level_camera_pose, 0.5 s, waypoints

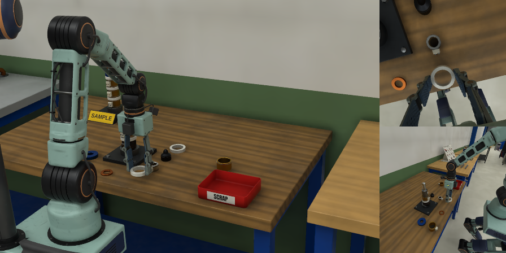R -194 766 1549, 0 100 -1, 89 0 -46, 57. Base. Camera 818, -2 38 93, 100 4 0
R451692637500600499589500454057 B500500500

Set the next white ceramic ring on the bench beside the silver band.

R451699637500600500589500454051
